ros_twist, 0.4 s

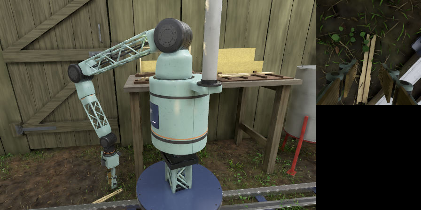R 366 -330 112, 3 1 -100, -31 95 0, 50. Base. Camera 368 754 1007, -31 -90 -30, -94 33 -3

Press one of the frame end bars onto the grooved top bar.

twist: {linear: {x: 0.042, y: 0.012, z: -0.100}, angular: {x: -0.01, y: 0.00, z: 0.00}}
gripper: {position: 0.046}
cmd_vel: {linear: {x: 0.000, y: 0.000}, angular: {z: 0.000}}
